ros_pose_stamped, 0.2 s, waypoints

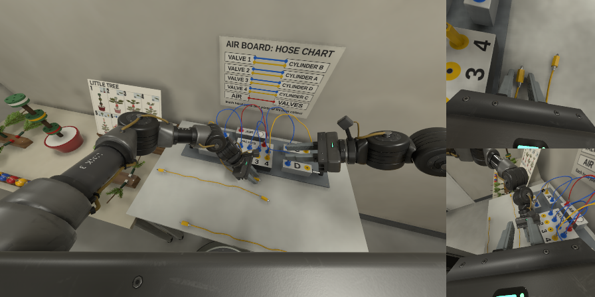R 409 -207 261, 29 84 -45, 94 -33 -1, 28. L 444 -143 16, -22 -63 -74, -94 33 0, 27. Base. Head 0 53. Camera 124 0 652, 61 0 -80, 0 -100 0
right_pose: {position: {x: 0.4087, y: -0.2070, z: 0.2609}, orientation: {x: -0.696, y: -0.489, z: -0.426, w: 0.307}}
right_gripper: {position: 0.0275}
left_pose: {position: {x: 0.4436, y: -0.1435, z: 0.0156}, orientation: {x: 0.540, y: -0.762, z: 0.207, w: 0.293}}
left_gripper: {position: 0.0274}
base: {forward: 0.0000, left: 0.0000, turn_left: 0.000}
head: {pan: 0.002, tilt: 0.919}

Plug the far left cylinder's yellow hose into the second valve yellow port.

right_pose: {position: {x: 0.4090, y: -0.2072, z: 0.2607}, orientation: {x: -0.697, y: -0.489, z: -0.426, w: 0.307}}
left_pose: {position: {x: 0.4437, y: -0.1437, z: 0.0145}, orientation: {x: 0.540, y: -0.762, z: 0.206, w: 0.292}}
left_gripper: {position: 0.0000}
